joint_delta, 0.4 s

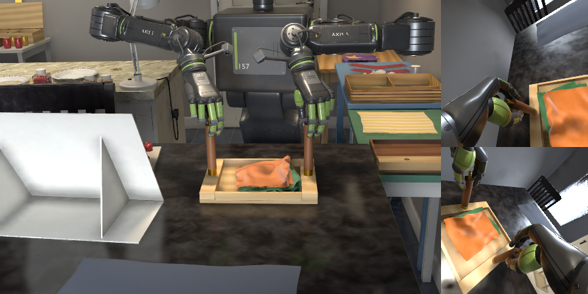R joints 108 34 -103 107 79 -54 44, 497 -38 1061, 0 1 -100, 81 59 1, 23, tips 15 28 125, 24 65 126, 6 66 126, -10 40 66, -21 39 59. L joints 100 44 -92 121 64 -104 109, 460 193 1056, 0 0 -100, -81 -59 0, 23, tips 15 -28 124, 24 -66 126, 6 -65 126, -10 -41 66, -21 -39 60. Torso joints 447. Base. Camera 1694 336 1482, -90 -26 -35, -27 96 -4

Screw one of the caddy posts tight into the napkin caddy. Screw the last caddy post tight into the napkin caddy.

R501503500507497499505477t503528490i498486496m500484493r500500497l501500497 L499497500494499502497477t502473491i498514496m500514495r500500497l501500497 B500500500
